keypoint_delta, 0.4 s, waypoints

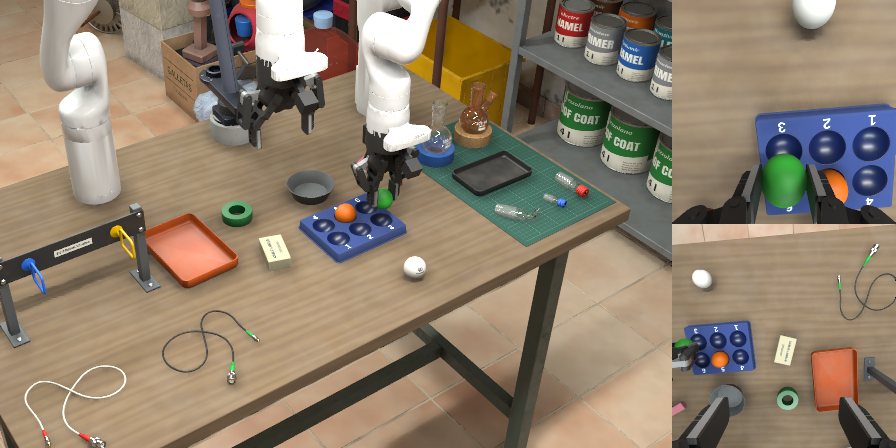R -72 817 1307, 0 100 0, -86 0 -52, 85. L 107 1012 1423, 0 100 0, -86 0 -52, 37. Camera 1096, 1 61 79, 100 -2 0

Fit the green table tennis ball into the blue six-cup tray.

R500500500 L500531500504499502496499497
